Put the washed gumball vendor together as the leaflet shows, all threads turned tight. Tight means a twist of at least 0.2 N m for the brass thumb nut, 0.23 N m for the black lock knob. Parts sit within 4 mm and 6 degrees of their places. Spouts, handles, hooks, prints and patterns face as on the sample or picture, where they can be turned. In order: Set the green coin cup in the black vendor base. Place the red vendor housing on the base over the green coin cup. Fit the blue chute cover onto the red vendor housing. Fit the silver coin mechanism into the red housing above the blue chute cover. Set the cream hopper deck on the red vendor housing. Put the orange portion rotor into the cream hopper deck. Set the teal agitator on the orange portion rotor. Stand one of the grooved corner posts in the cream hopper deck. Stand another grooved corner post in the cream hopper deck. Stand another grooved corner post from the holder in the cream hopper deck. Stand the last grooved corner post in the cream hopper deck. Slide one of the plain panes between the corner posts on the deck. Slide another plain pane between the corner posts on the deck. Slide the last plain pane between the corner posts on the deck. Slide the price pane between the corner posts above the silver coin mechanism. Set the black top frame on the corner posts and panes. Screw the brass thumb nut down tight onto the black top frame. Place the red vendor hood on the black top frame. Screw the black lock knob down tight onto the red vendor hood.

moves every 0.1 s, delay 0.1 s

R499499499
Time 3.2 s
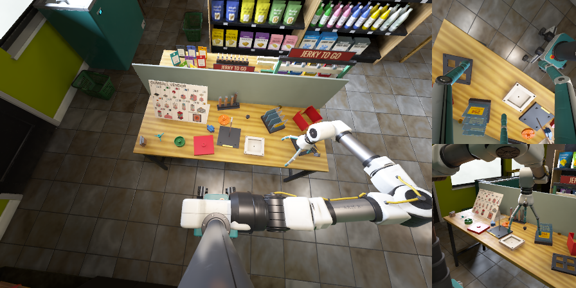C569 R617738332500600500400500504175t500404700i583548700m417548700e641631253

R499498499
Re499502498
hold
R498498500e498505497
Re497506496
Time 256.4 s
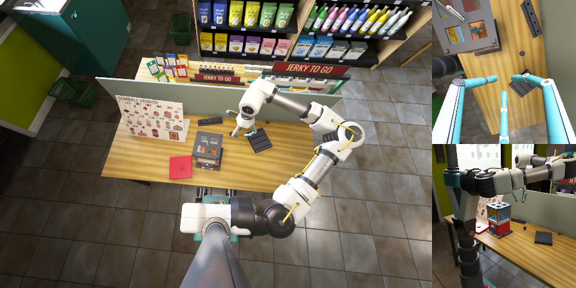C569 R536703348501600503577498564039t500475699i523513699m478513699e616637312

R538537531505487498500t500499500
R538537531505487498500
R538537531505486498500i499500500e517517482
R537537531505486498500e515514483
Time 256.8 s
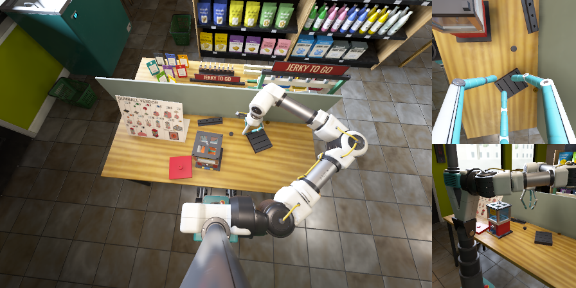C569 R550717360501600509565493575039t500474700i523513700m478513699e622645306

R537536531505486498500
R537536531505487497500
R538537531505487497500
R538537531505487497500
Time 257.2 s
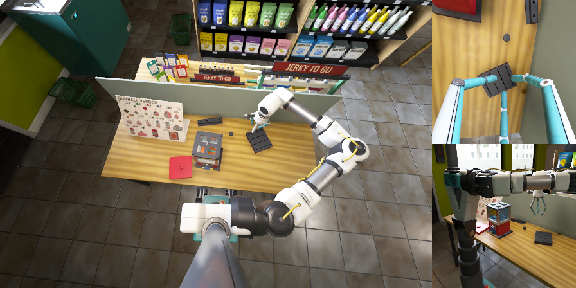C569 R564730372502599514551487585039t500474700i523513700m478513699e626650301

R538537531505487497500
R537537531505487497500
R537537531505486497500
R538537531505486496500
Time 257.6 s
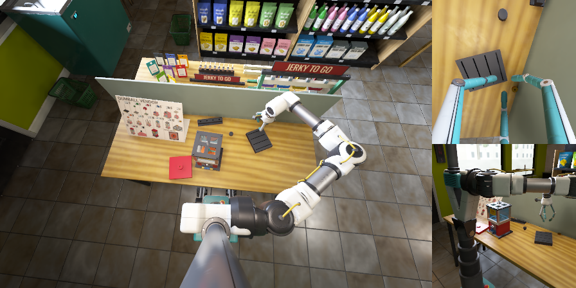C569 R578744384502598520536481591039t500474700i523513700m478513699e628656299

R538537531505487496500
R537536530505487496500
R533534528505488496500
R529530524504490497500
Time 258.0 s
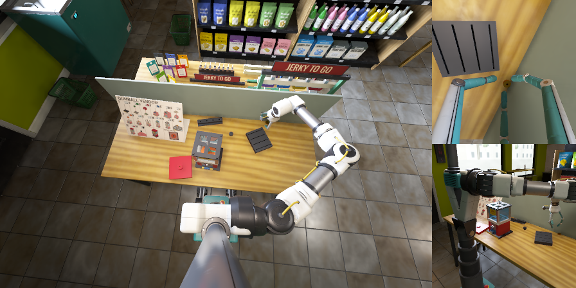C569 R592758396503597525519475595039t500474700i523513700m478513699e627662300

R520525517503493498500
R512519510502496498500
R505512504
hold
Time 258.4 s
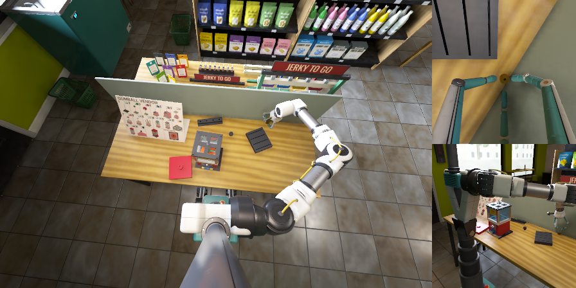C569 R599768402503596528511472595039t500474700i523513700m478513699e625667302

hold
hold
R500505502
R500512505e493506507
R501516506e491508509
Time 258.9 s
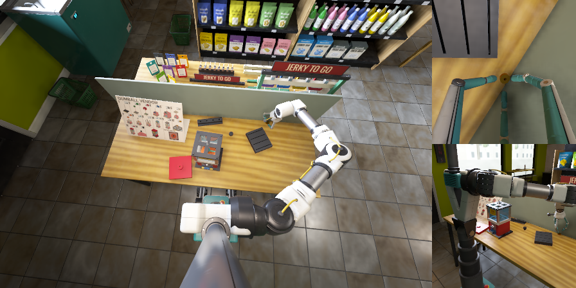C569 R600769402503596528511471595039t500474700i523513700m478513699e624668302

R501516506
R500514503500500500500
R499512501
R499507501
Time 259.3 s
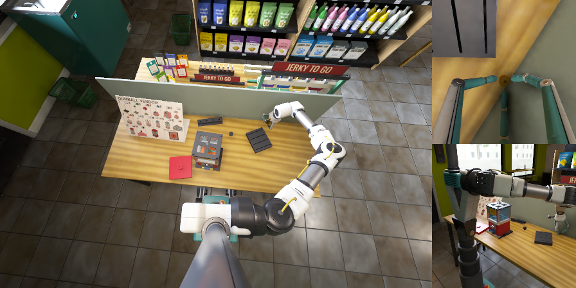C569 R600775405503596528511472595039t500474700i523512700m478513699e621670305

R499503500
R499500500
Ri500502500
Rm500502501
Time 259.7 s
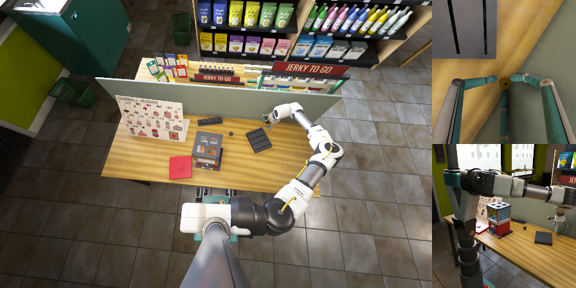C569 R600778405503596528510472595038t500474699i522512699m478512699e621672306

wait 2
R499501500498500500500t500501500i498500500m503500500
R499502500496499501500t500503499i496499499m505498498
R499502496493499501500
R498501491490500501500t500502500i497499499m503499499
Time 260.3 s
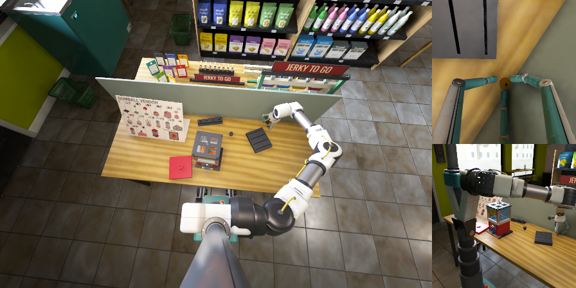C569 R600778405502597525510475596033t500477698i520511699m481511699e620672307

R498499485488500501500i498499500
R498498482487500501500
R497497481487500501500
R497497482487500501500t500499501i501500501m499501501
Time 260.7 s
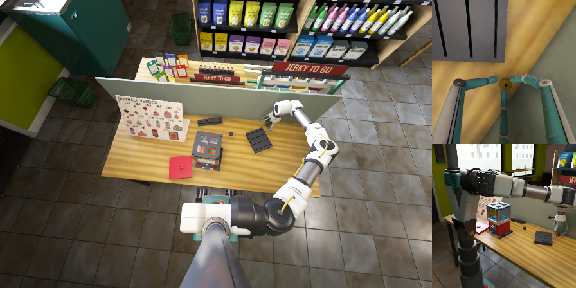C569 R600779399501599511510489599031t500478699i519511699m481511699e617673309

R498500489491500501500i501501501
R499502497494500500500m499501501
R499502501
R499500502
